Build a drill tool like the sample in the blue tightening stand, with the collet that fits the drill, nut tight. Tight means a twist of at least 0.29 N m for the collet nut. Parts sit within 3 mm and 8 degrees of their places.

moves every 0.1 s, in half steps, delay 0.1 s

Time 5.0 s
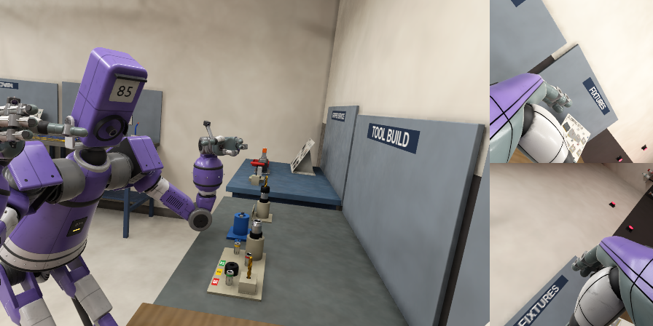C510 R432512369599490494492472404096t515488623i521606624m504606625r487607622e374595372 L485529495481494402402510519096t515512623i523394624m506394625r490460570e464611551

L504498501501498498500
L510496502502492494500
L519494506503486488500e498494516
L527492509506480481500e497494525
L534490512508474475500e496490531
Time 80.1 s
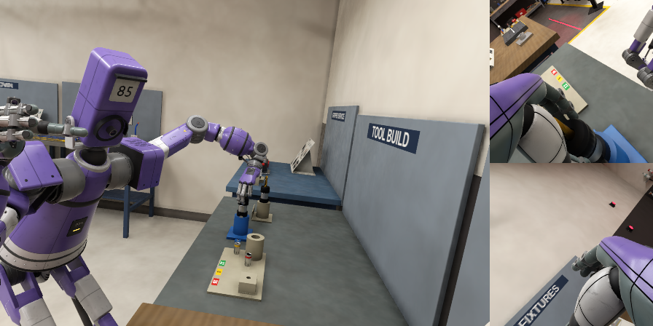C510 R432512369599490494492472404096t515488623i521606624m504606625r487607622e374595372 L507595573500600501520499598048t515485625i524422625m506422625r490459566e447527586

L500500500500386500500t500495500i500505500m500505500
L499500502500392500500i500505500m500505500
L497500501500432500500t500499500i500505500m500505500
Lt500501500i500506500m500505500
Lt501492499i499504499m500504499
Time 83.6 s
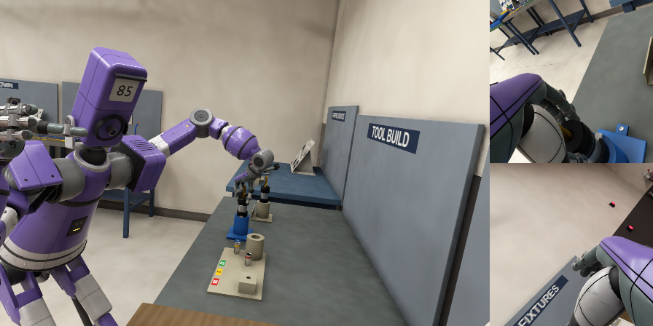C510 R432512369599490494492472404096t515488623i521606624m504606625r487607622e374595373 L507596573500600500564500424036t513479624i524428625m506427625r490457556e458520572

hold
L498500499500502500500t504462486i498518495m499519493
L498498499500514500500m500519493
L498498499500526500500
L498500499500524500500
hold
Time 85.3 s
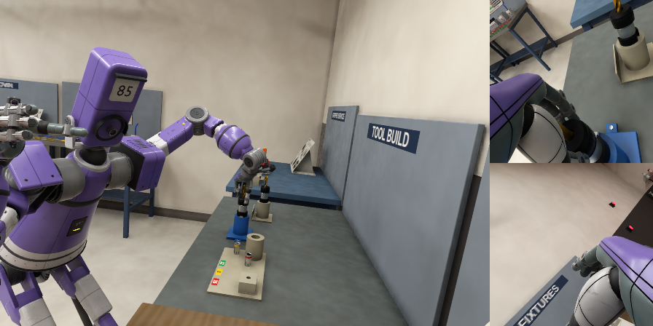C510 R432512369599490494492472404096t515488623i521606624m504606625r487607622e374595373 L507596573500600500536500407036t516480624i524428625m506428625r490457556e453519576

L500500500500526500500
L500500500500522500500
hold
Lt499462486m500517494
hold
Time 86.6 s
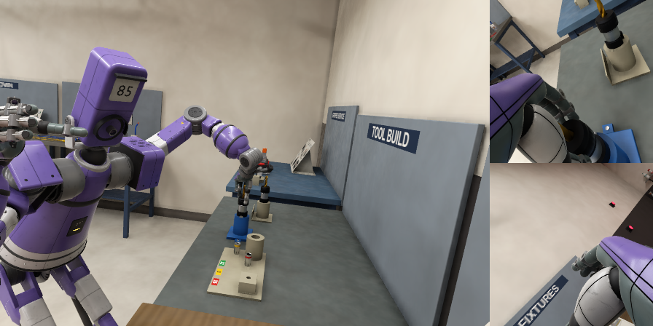C510 R432512369599490494492472404096t515488623i521606624m504606625r487607622e374595373 L507596573500600500524500403042t517483624i524425625m506426625r490457556e451518577

Lt499507500i500493500m501492500r500503507
Lt498503500r500502507
Lt499494500i500504500m500504500r500501506
Lt499493500i500505500
Li500505500m500505500r500500502
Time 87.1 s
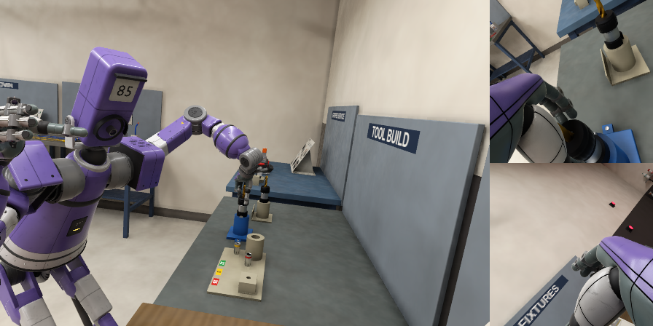C510 R432512369599490494492472404096t515488623i521606624m504606625r487607622e374595373 L507596573500600500524500403057t515489624i524417625m506418625r490460564e451518577

Lt500496500i500505500m500505500
Lt500496500i500505500m500505500
Li500505500m500505500
Lt500496500i500505500m500505500
Lt500501500i500505500m500501500
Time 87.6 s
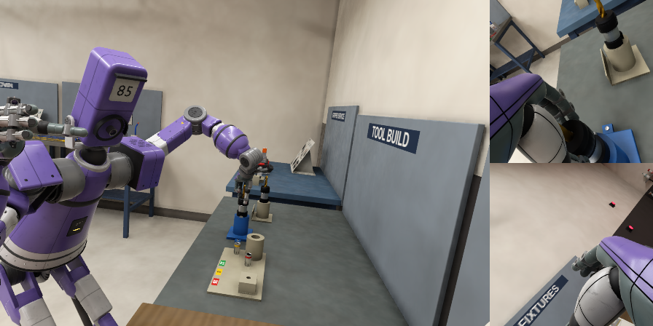C510 R432512369599490494492472404096t515488623i521606624m504606625r487607622e374595373 L507596573500600500524500403041t515482625i524426625m506426625r490460566e451518577

Lt500492499i499503500m500504499r500500499
Lt502477495i499509498m500510497r500500497
Lt503463488i498516496m499517494
Lt504461486i498519495m499518493r500500497
Lt504461485i498521494m499520492r500500497
hold
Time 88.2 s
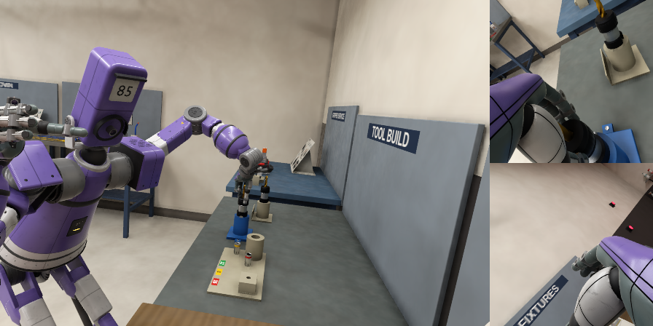C510 R432512369599490494492472404096t515488623i521606624m504606625r487607622e374595373 L507596573500600500524500403036t515479624i524428625m506428625r490460563e451518577

Lr500500497
Lr500500497
hold
L499498502500502500500i497521494r500499497
L499498502500514500500
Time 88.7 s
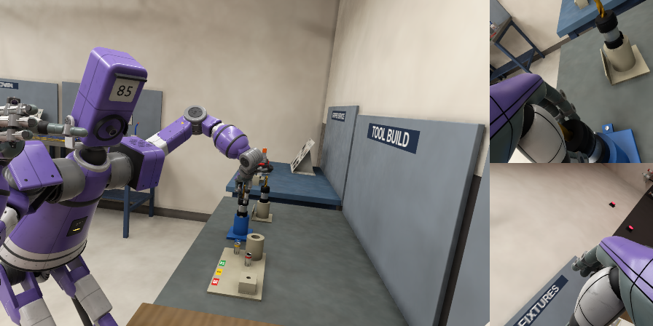C510 R432512369599490494492472404096t515488623i521606624m504606625r487607622e374595373 L507596573500600500524500403036t515479624i525428625m506428625r490460559e451518577

L500500500500526500500
L500500500500534500500t504461485r500499499
L500498500500536500500
L502498501500536500500
L502500501500534500500t498462485m501518493r499499499
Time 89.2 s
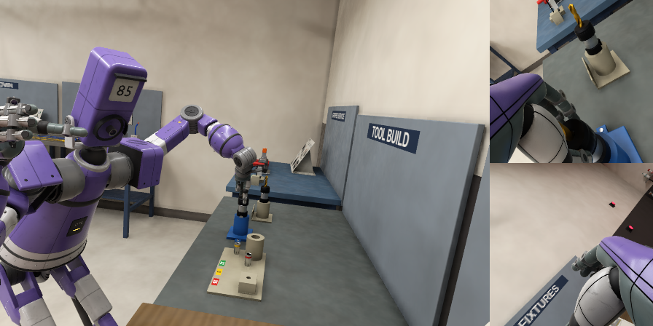C510 R432512369599490494492472404096t515488623i521606624m504606625r487607622e374595373 L507596573500600500499500400035t521479624i524428625m504430625r490458556e447518580

L502498501500522500500t496461485
Lt494462486
hold
Lt493462485
L503500499501504498500
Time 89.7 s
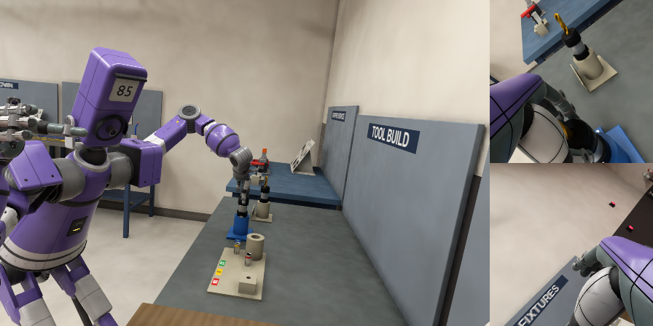C510 R432512369599490494492472404096t515488623i521606624m504606625r487607622e374595373 L507596573499600500487500401035t522479624i524428625m504430625r489457555e444518582

L503500499501516498500t492462485
L502498501500526500500
L502498501500532500500t491462485m502518493
L502500501500532500500
L503498499500522500500
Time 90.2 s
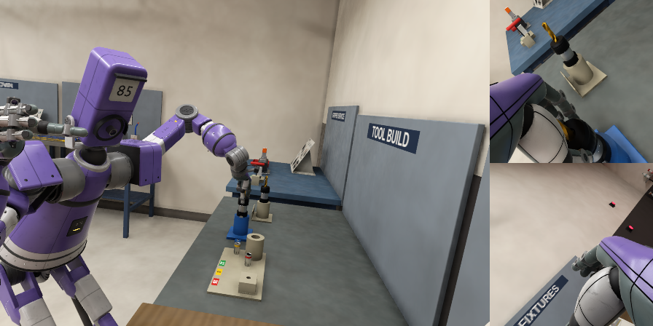C510 R432512369599490494492472404096t515488623i521606624m504606625r487607622e374595373 L507596573500600500471500404035t521479624i524428625m504430625r489457555e441518584

hold
Lt490462485
hold
L500500500500500500500t489462485
hold
hold
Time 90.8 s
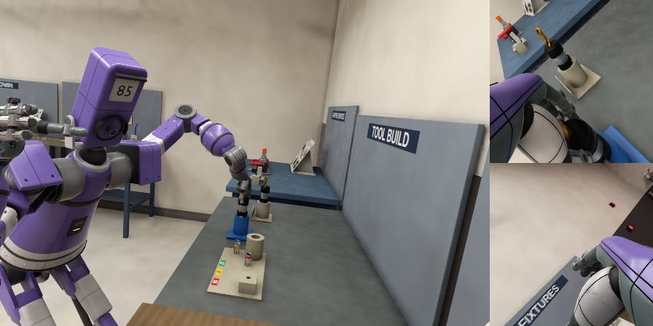C510 R432512369599490494492472404096t515488623i521606624m504606625r487607622e374595373 L507596573499600500467500406035t520479624i524428625m505430625r489457555e439518585

Lt489462485
Lt490467488i498518495m501516494
L503500499500506500500t495486497i499508499m501507498
L504498500498508499500t501500500i500499500m500499500
Lt501501500
L503500499t501501500i500498500m500498500
Lt500501500i500497500m500499500
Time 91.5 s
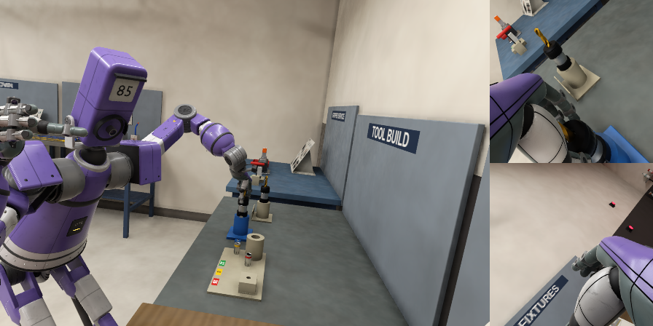C510 R432512369599490494492472404096t515488623i521606624m504606625r487607622e374595373 L507595573500600500465500406039t518482625i524427626m504428626r489457555e439518586

Lt500503500i500495500m500496500r500500501
Lt498509500i500491500m501490500r500502505
Li499492500m502489500r500501505
Lt498505500i499495500m502493500r501501505
Lt498501500r501501505
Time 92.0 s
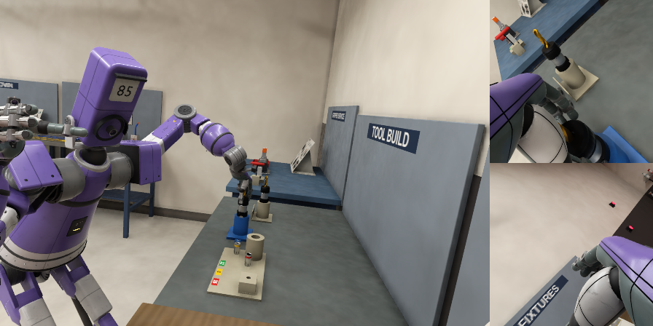C510 R432512369599490494492472404096t515488623i521606624m504606625r487607622e374595373 L507595573500600500465500407055t517489625i524418626m505418626r489458559e439518586

L500494500t498502500i500497500m500498500r501501505
L500474500t499508500i500492500m500492500r500501504
L500448500t500513500i500487500m500487500
L500424500500498500500t500511500
L498410499501496498500
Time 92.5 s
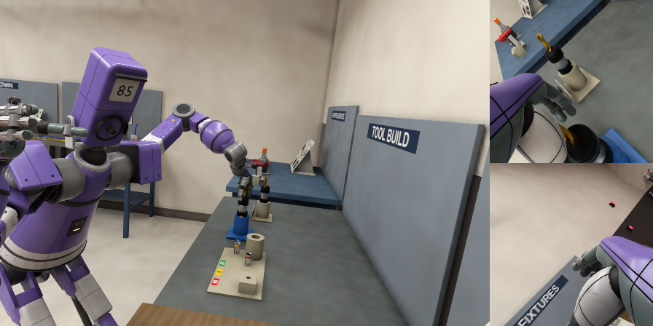C510 R432512369599490494492472404096t515488623i521606624m504606625r487607622e374595373 L507590573500600500465500406073t515497625i524409626m506409626r490460565e437516585

L491416496500498496500
L479426494496500488500
L458440487490500472500e423504531
L437452481484498459500e399530554
L424466476484498455500e394550559
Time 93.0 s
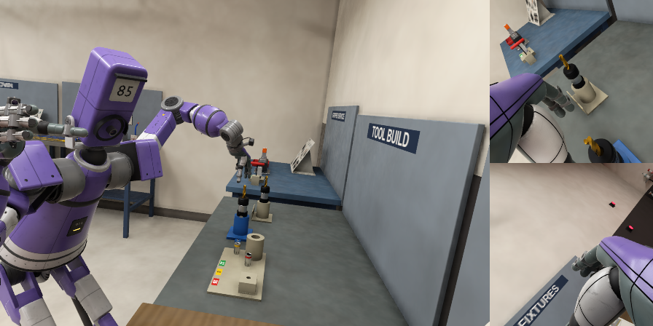C510 R432512369599490494492472404096t515488623i521606624m504606625r487607622e374595373 L503570571510599496466500406085t515503625i524403626m506403626r490460566e424511586

L424480474484498459500e409560550
L435490474490500472500e432550535
L454496480494500487500e464532520
L477500488e486516509
hold
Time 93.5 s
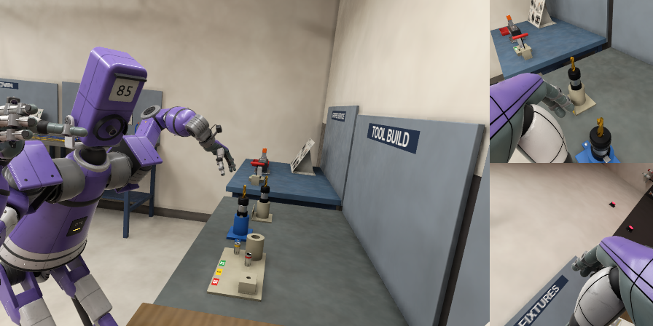C510 R432512369599490494492472404096t515488623i521606624m504606625r487607622e374595373 L487564565540591486467501406085t515503625i524403626m506403626r490460566e403523597

hold
hold
hold
hold
hold
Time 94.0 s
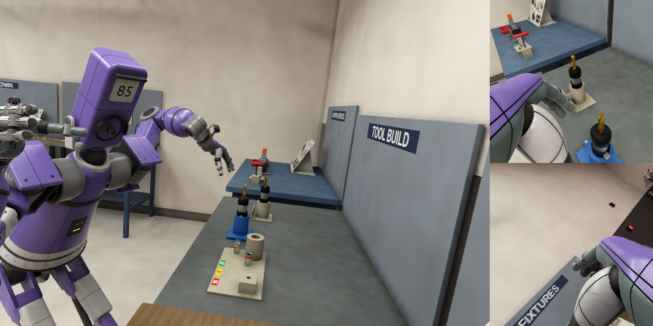C510 R432512369599490494492472404096t515488623i521606624m504606625r487607622e374595372 L486564564540591486467500406085t515503625i524403626m506403626r490460566e403524597

hold
hold
hold
hold
hold
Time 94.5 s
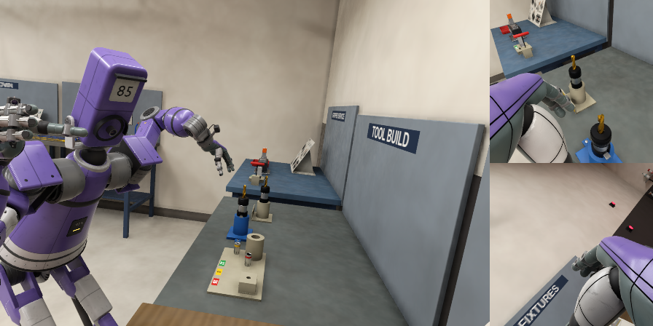C510 R432512369599490494492472404096t515488623i521606624m504606625r487607622e374595372 L486564564540591486467500406085t515503625i524403626m506403626r490460566e403524597

done
